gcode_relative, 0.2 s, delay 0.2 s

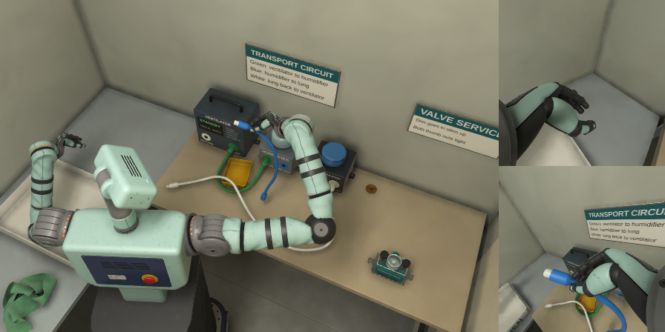R 381 -336 451, 2 83 -56, 97 -14 -18, 6, tips 13 28 105, 20 45 105, 5 49 107. L 462 317 250, 44 -61 -66, -70 -70 17, 23, tips 13 -21 104, 20 -57 106, 5 -57 105. Base. Camera -617 -410 1569, 60 6 -80, 6 -100 -3

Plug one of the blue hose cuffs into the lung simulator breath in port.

T1 G91 G1 X0.0 Y0.0 Z0.0 A0.0 B0.0 C0.0 S0.0
T2 G91 G1 X0.0 Y0.0 Z0.0 A0.0 B0.0 C0.0 S23.0
